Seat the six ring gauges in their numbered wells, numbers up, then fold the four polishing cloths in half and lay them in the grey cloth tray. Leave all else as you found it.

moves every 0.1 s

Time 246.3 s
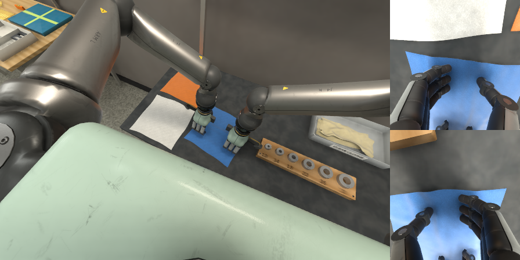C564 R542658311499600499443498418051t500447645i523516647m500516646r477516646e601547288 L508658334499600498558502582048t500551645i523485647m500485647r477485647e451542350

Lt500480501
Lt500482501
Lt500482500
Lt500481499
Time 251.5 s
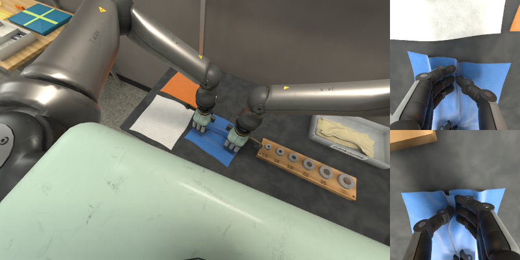C564 R542657311498600498442498418001t500489645i523508647m500508646r477508646e601546288 L507657334499600498558502582001t500511645i523492646m500492647r477492646e451541349

R500499499
hold
hold
Li500502499m500502499r500502499
Lt500496498m500504498
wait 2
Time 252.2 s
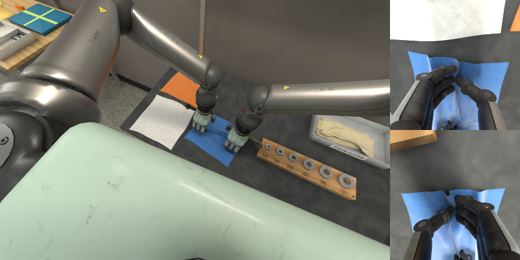C564 R542657311498600498442498418001t500489645i523508647m500508646r477508646e601546288 L507657334499600498558502582000t500510644i523494646m500492646r477494646e451541349

hold
hold
hold
hold
hold
hold
Rt500505498i500498499m500496498r500498499
hold
Rt500504498
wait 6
R500498499 L499498499
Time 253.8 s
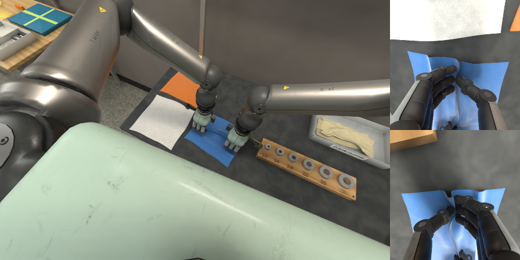C564 R542657311498600498442498418001t500490645i523506646m500508646r477506645e601546288 L507657334499600498558502582000t500510644i523494646m500492646r477494646e451541349

R500496499 L499496499
R500494499 L500494499
R500493499 L500493499
R500491499 L500491499
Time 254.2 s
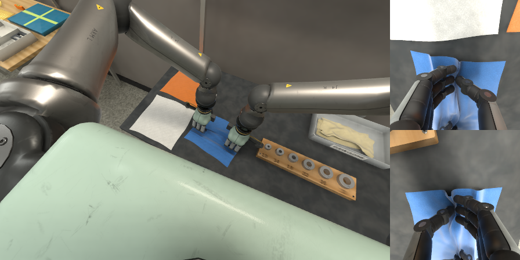C564 R542655311498600498442498418000t500490645i523506646m500508646r477506645e601545288 L507655334498600498558502582000t500510644i523494646m500492646r477494646e450540349

R500489499 L500489499
R500488499 L500488499
R500487499 L500487499
R500486499 L500485499
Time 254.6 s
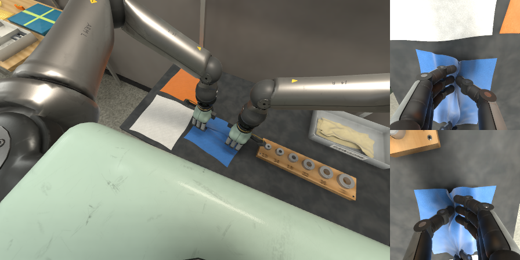C564 R542649311498600498442498418000t500490645i523506646m500508646r477506645e602542287 L507649334499600498558502582000t500510644i523494646m500492646r477494646e449537349

R500486499 L500485499
R500488499 L500488499
R500490499 L500491499
L500495499
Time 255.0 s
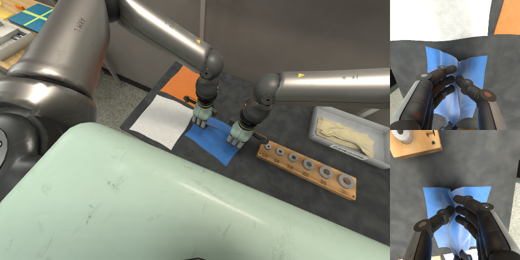C564 R543645311498600498442498418000t500490645i523506646m500508646r477506645e603539286 L507645334499600498558502582000t500510644i523494646m500492646r477494646e448534349

L500498499
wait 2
R499499499 L500499499
R500496499 L500496499
R500492499 L500492499
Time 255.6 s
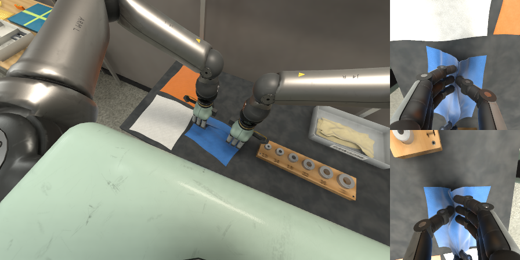C564 R542644311498600498442498418000t500490645i523506646m500508646r477506645e603538286 L507644334498600498558502582000t500510644i523494646m500492646r477494646e448533349

R500487499 L500488498
R500484499 L500484498
R500481499 L500480499
R501477500e500483497 L501476501e498483496
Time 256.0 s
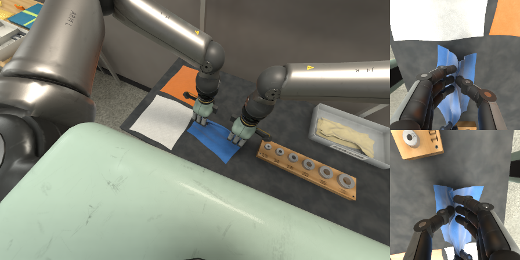C564 R542637311498600498442498418000t500490645i523506646m500508646r477506645e604534285 L507638334499600498558502582000t500510644i523494646m500492646r477494646e446529348

R502473502 L502473503
R504471506 L504471506
R508472513 L508472512
R513476519501499499500e497478495 L512475517501499500500
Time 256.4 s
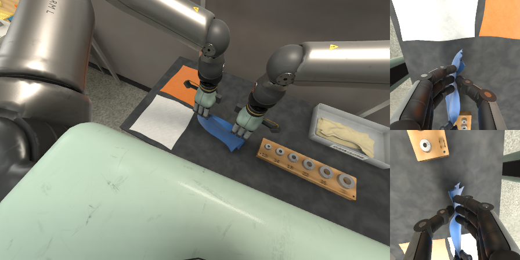C564 R545625315498600498442498418000t500490645i523506646m500508646r477506645e605526283 L510625337499600498558502582000t500510644i523494646m500492646r477494646e445521347

R516482526502496499500e495474495 L514481521502496499500
R518487530503495499500e495483497 L514486523503495499500
R519491531504495498500 L515491524504495499500
R520495531504494498500 L516494524504494498500
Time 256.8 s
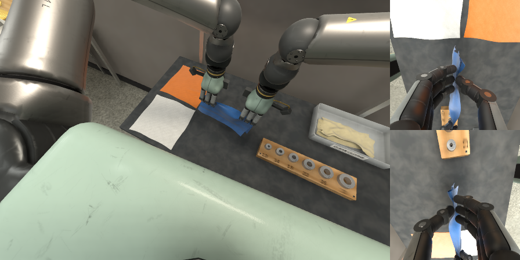C564 R553619327500600502448502415000t500490645i523506646m500508646r477506645e603517281 L516619348500600502552498585000t500510644i523494646m500492646r477494646e448518345

R520496532504494498500 L516496524504494498500
R519496533505494498500 L516496525505494498500
R519496533505494498500 L516496525505494498500e516500499
R520497532504494499500 L515496525504494498500e517499498
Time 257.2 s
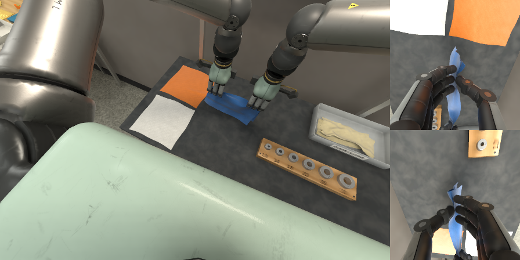C564 R562618342503600508456509411000t500490645i523506646m500508646r477506645e601517282 L523618359502600508544491590000t500510644i523494646m500492646r477494646e454518345

R519497532504494499500 L516496524504494498500
R519496532505494498500 L516496524505494498500
R519495532505494498500 L516496524505494498500
R519496532504495498500 L516496524504494499500
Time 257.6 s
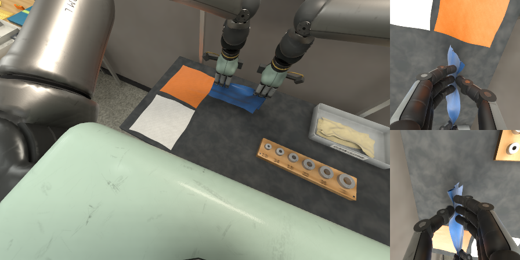C564 R570616357504599514465515408000t500490645i523506646m500508646r477506645e599518284 L531616370504599515535485592000t500510644i523494646m500492646r477494646e460518344

R518496532504495498500 L516496523504495499500
R518496531504494498500 L516497522504495498500
R516496527504495499500 L514497520504495498500
R514496525504496499500 L513497519504495498500
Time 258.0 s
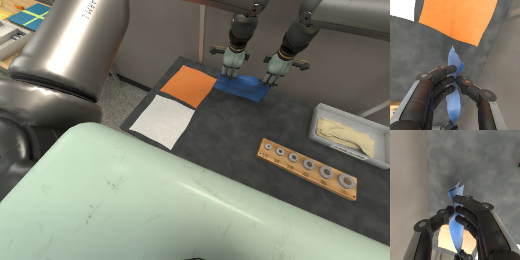C564 R579615371504598520473520406000t500490645i523506646m500508646r477506645e594520287 L538615381504598520527480594000t500510644i523494646m500492646r477494646e468521342

R513497521504496498500 L511497516503496499500
R511497519503496499500 L509497513503497499500
R508497515502497499500 L508497511503497499500
R507497512502498499500 L506498509502497499500
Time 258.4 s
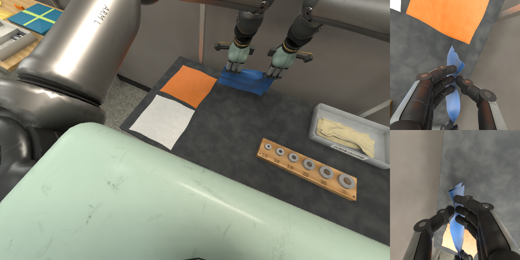C564 R584614380505597523479524405000t500490645i523506646m500508646r477506645e590523290 L543614388505597524522476595000t500510644i523494646m500492646r477494646e474522341

R505498509502498499500 L505498507
R504498506 L503498505501499499500
R502498502501500500500
R500499500 L500499499
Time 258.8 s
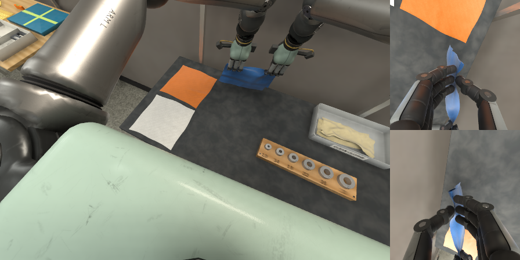C564 R586613384505597525480526405000t500490645i523506646m500508646r477506645e588524291 L544614390505597525519474595000t500510644i523494646m500492646r477494646e476523340

hold
R499499498
hold
hold
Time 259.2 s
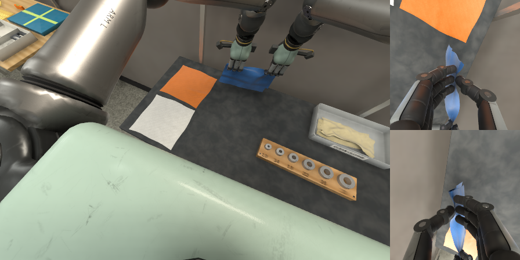C564 R586613384505597525480526405000t500490645i523506646m500508646r477506645e588524292 L545614390505597525519474595000t500510644i523494646m500492646r477494646e476523340

hold
hold
R499499498
R499498498 L498499499
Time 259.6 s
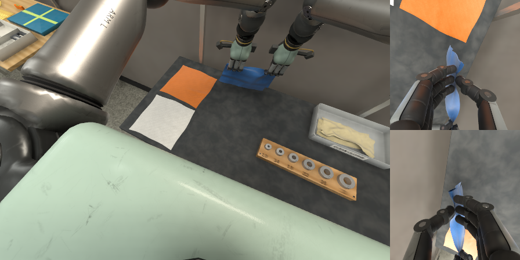C564 R586613384505597525480526405000t500490645i523506646m500508646r477506645e588524292 L545614390505597525520474595000t500510644i523494646m500492646r477494646e476523340

R499498498
hold
hold
hold
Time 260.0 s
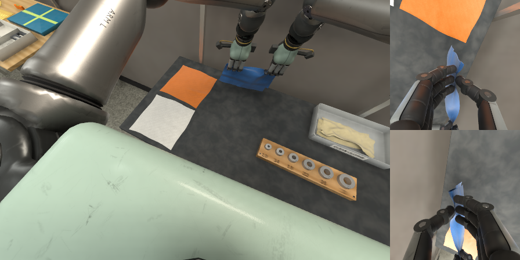C564 R586613384505597525480526405000t500490645i523506646m500508646r477506645e588524291 L544614390505597525520474595000t500510644i523494646m500492646r477494646e476523340

hold
hold
hold
hold
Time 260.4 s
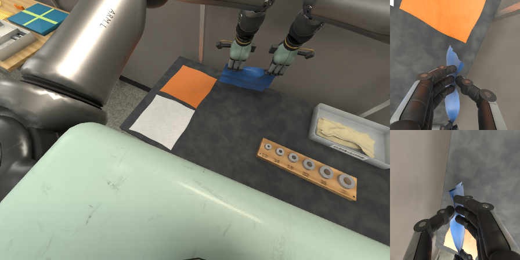C564 R586613384505597525480526405000t500490645i523506646m500508646r477506645e588524291 L544614390505597525520474595000t500510644i523494646m500492646r477494646e476523340

L499499498
hold
hold
hold
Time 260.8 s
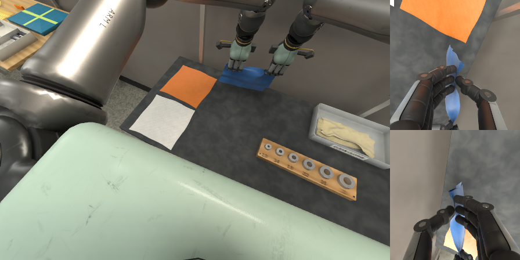C564 R586613384505597525480526405000t500490645i523506646m500508646r477506645e588524291 L544614390505597525520474595000t500510644i523494646m500492646r477494646e476523340

hold
hold
hold
hold
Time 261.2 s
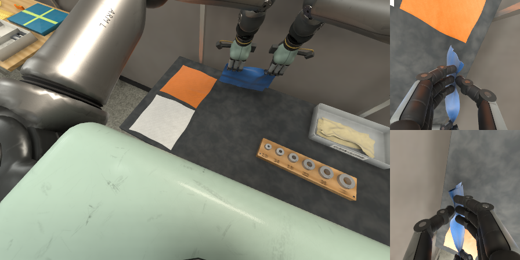C564 R586613384505597525480526405000t500490645i523506646m500508646r477506645e588524291 L544614390505597525520474595000t500510644i523494646m500492646r477494646e476523340

hold
hold
hold
hold
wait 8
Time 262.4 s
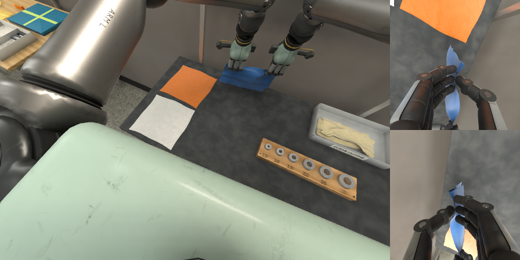C564 R586613384505597525480526405000t500490645i523506646m500508646r477506645e588524291 L544614390505597525520474595000t500510644i523494646m500492646r477494646e476523340

B502495498
B504486493
B507476487
B511466481
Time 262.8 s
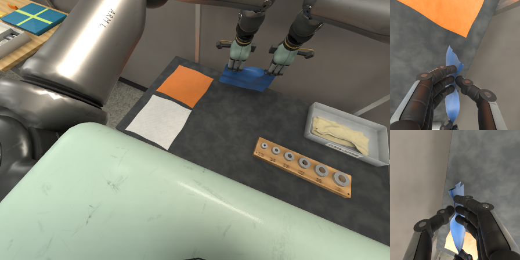C564 R587613384506597525481526405000t500490645i523506646m500508646r477506645e590524291 L545614390506597525519474595000t500510644i523494646m500492646r477494646e479523340

B514457476
B515449473
B516444470
R498498497 B518439467
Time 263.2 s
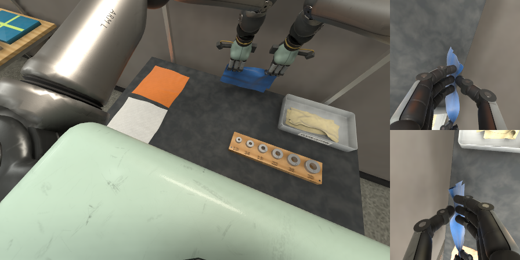C564 R586613383505597525480526405000t500490645i523506646m500508646r477506645e589524291 L545614390505597525520474595000t500510644i523494646m500492646r477494646e477523340

B519437466
B518437466
B517439467
B517442469
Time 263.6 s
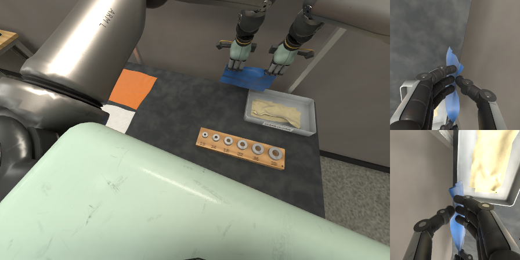C564 R585613383505597525480526405000t500490645i523506646m500508646r477506645e588524291 L544614390505597525520474595000t500510644i523494646m500492646r477494646e475523340

B516447471
B514454474
B511463479
B509471484
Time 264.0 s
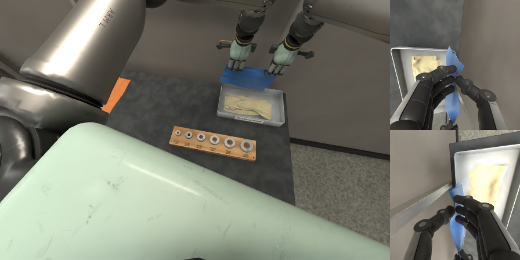C564 R585613384505597526480526405000t500490645i523506646m500508646r477506645e587524291 L544614390505597525520474595000t500510644i523494646m500492646r477494646e474523341

B506481490
B503491496
hold
hold
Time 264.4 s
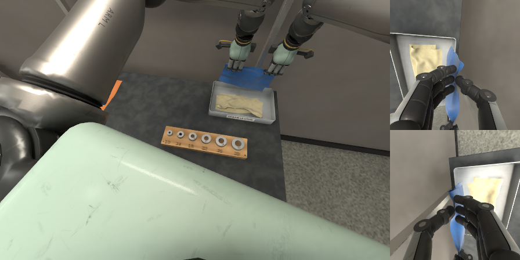C564 R585613384505597526480526405000t500490645i523506646m500508646r477506645e587524292 L544614390505597525520474595000t500510644i523494646m500492646r477494646e475523341

hold
hold
hold
hold
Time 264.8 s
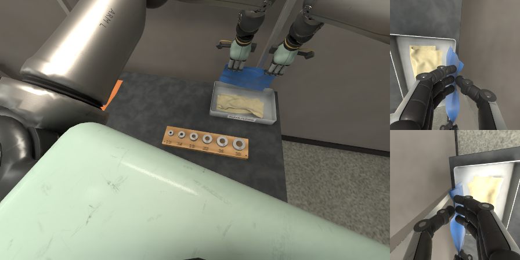C564 R586613384505597525480526405000t500490645i523506646m500508646r477506645e588524291 L544614390505597525519474595000t500510644i523494646m500492646r477494646e476523340

hold
hold
hold
hold
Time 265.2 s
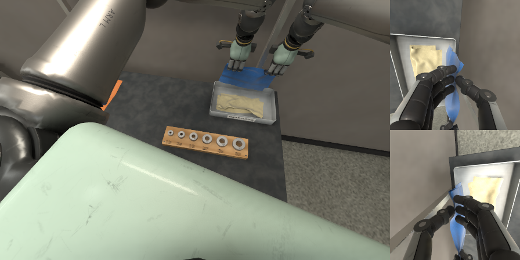C564 R586613384505597525480526405000t500490645i523506646m500508646r477506645e588524291 L544614390505597525520474595000t500510644i523494646m500492646r477494646e476523340

hold
hold
hold
hold
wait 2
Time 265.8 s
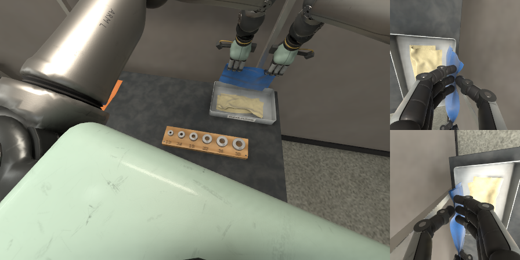C564 R586613384505597525480526405000t500490645i523506646m500508646r477506645e588524291 L544614390505597525520474595000t500510644i523494646m500492646r477494646e476523340

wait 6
R500502498 L500502498
R500505498 L500505498
R501508497 L501508497
R502511497 L501511497
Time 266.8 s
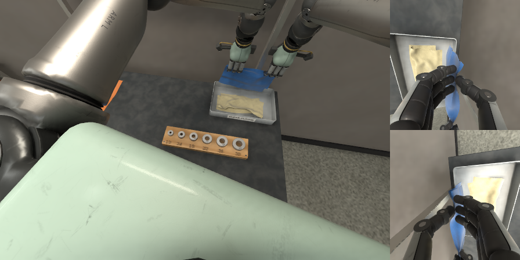C564 R586615383505597525480526405000t500490645i523506646m500508646r477506645e589525292 L545616390505597525519474595000t500510644i523494646m500492646r477494646e477525341

R502515496 L501515496
R502518496 L502517496
R502518494 L502519494
R501519493 L501519493
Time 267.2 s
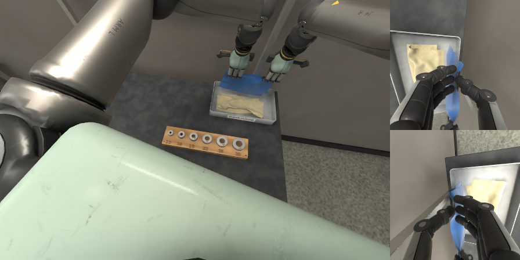C564 R587623382505597525480526405000t500490645i523506646m500508646r477506645e590529292 L546624389505597525519474595000t500510644i523494646m500492646r477494646e478529341

R500518491500499500500 L500518491
R499517489 L499517489
R498516486 L498516486500499500500
R497514485 L497515484
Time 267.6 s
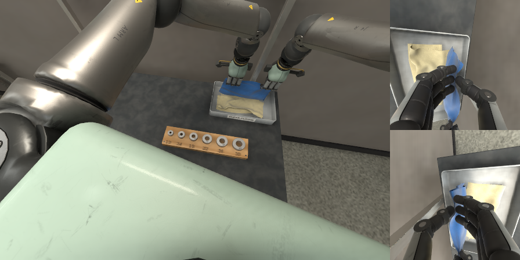C564 R587631378505597525481526405000t500490645i523506646m500508646r477506645e594532290 L546632384505597525519474595000t500510644i523494646m500492646r477494646e478533342

R497513483 L497514484
R497513483 L496513484
R497513483 L496513483
R496513483 L496513484
